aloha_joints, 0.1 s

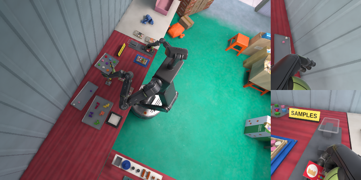R joints -16 30 24 100 79 -70 -19, 352 -337 9, -6 57 -82, 99 15 4, 20, tips 18 22 107, 17 69 108, 6 44 74, -10 40 65, -21 39 59. L joints 39 52 -5 139 29 -104 149, 478 325 424, 93 -33 -18, -23 -88 42, 96, tips 15 12 123, 21 -106 124, 4 -106 125, -13 -107 122, -28 -104 102. Torso joints 457. Base. Camera 52 843 1761, 7 -35 -93, -82 -55 14
[0.675, 0.908, -0.095, 2.432, 0.502, -1.815, 2.603, 1.00, 0.015, 0.012, 0.123, 0.021, -0.106, 0.124, 0.004, -0.106, 0.125, -0.013, -0.107, 0.122, -0.028, -0.104, 0.102, -0.285, 0.529, 0.421, 1.737, 1.383, -1.229, -0.332, 0.20, 0.018, 0.022, 0.107, 0.017, 0.069, 0.108, 0.006, 0.044, 0.074, -0.010, 0.040, 0.065, -0.021, 0.039, 0.059, 0.457, 0.000, 0.000, 0.000]

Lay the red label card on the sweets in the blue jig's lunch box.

[0.675, 0.908, -0.095, 2.432, 0.502, -1.815, 2.603, 1.00, 0.015, 0.012, 0.123, 0.021, -0.106, 0.124, 0.004, -0.106, 0.125, -0.013, -0.107, 0.122, -0.028, -0.104, 0.102, -0.291, 0.526, 0.422, 1.745, 1.382, -1.228, -0.331, 0.21, 0.017, 0.021, 0.107, 0.017, 0.070, 0.108, 0.006, 0.044, 0.073, -0.010, 0.040, 0.065, -0.021, 0.039, 0.058, 0.457, 0.000, 0.000, 0.000]
